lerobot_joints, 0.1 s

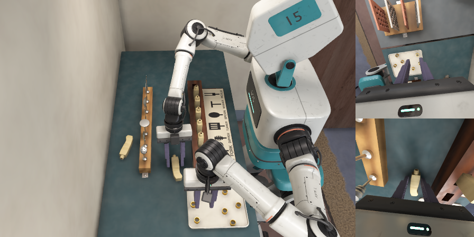R joints 111 5 -118 91 -61 50 -21, 424 83 18, -1 27 -96, -100 -6 0, 44. L joints 148 72 -124 119 -65 101 -46, 341 340 179, 0 0 -100, 100 0 0, 32. Torso joints 256. Base. Camera 438 804 1106, -2 -66 -75, -100 3 0
{"right_j1.pos": 111.4, "right_j2.pos": 5.0, "right_j3.pos": -117.9, "right_j4.pos": 91.3, "right_j5.pos": -61.2, "right_j6.pos": 50.4, "right_j7.pos": -20.7, "right_grip.pos": 34, "left_j1.pos": 148.3, "left_j2.pos": 71.8, "left_j3.pos": -124.2, "left_j4.pos": 118.8, "left_j5.pos": -65.2, "left_j6.pos": 101.4, "left_j7.pos": -45.9, "left_grip.pos": 25, "t1.pos": 256.4, "forward.pos": 0.0, "left.pos": 0.0, "turn_left.pos": 0.0}

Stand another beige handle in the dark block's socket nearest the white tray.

{"right_j1.pos": 104.5, "right_j2.pos": 19.3, "right_j3.pos": -115.7, "right_j4.pos": 99.1, "right_j5.pos": -61.1, "right_j6.pos": 37.8, "right_j7.pos": -30.0, "right_grip.pos": 34, "left_j1.pos": 148.2, "left_j2.pos": 71.9, "left_j3.pos": -124.3, "left_j4.pos": 118.8, "left_j5.pos": -65.2, "left_j6.pos": 101.5, "left_j7.pos": -45.9, "left_grip.pos": 25, "t1.pos": 256.3, "forward.pos": 0.0, "left.pos": 0.0, "turn_left.pos": 0.0}
